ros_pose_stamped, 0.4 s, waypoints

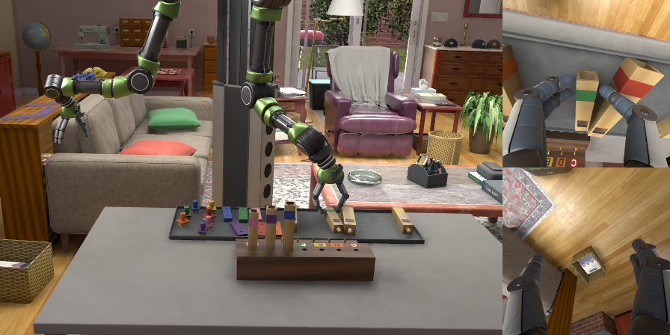R 274 -599 114, 0 0 -100, 100 0 0, 126, tips 0 -75 146, 12 74 147, -12 74 147. L 187 538 37, 14 11 -98, -60 80 0, 38, tips 0 28 145, 12 -27 147, -12 -28 146. Base. Camera 1790 1198 722, -81 -49 -31, -53 85 3
right_pose: {position: {x: 0.2745, y: -0.5993, z: 0.1142}, orientation: {x: -0.707, y: -0.707, z: 0.000, w: 0.001}}
right_gripper: {position: 0.1261}
right_thumb: {thumb_x: 0.0000, thumb_y: -0.0748, thumb_z: 0.1456}
right_index: {index_x: 0.0115, index_y: 0.0736, index_z: 0.1467}
right_middle: {middle_x: -0.0115, middle_y: 0.0736, middle_z: 0.1467}
left_pose: {position: {x: 0.1873, y: 0.5376, z: 0.0370}, orientation: {x: -0.315, y: 0.945, z: 0.030, w: 0.084}}
left_gripper: {position: 0.0384}
left_thumb: {thumb_x: 0.0000, thumb_y: 0.0280, thumb_z: 0.1449}
left_index: {index_x: 0.0115, index_y: -0.0274, index_z: 0.1466}
left_middle: {middle_x: -0.0115, middle_y: -0.0276, middle_z: 0.1464}
base: {forward: 0.0000, left: 0.0000, turn_left: 0.000}

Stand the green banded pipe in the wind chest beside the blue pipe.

right_pose: {position: {x: 0.2745, y: -0.5991, z: 0.1142}, orientation: {x: -0.707, y: -0.707, z: 0.000, w: 0.001}}
left_pose: {position: {x: 0.1872, y: 0.5373, z: 0.0352}, orientation: {x: -0.315, y: 0.945, z: 0.030, w: 0.084}}
left_gripper: {position: 0.0291}
left_thumb: {thumb_x: 0.0000, thumb_y: 0.0229, thumb_z: 0.1458}
left_index: {index_x: 0.0115, index_y: -0.0224, index_z: 0.1466}
left_middle: {middle_x: -0.0115, middle_y: -0.0226, middle_z: 0.1464}
base: {forward: 0.0000, left: -0.0001, turn_left: 0.000}
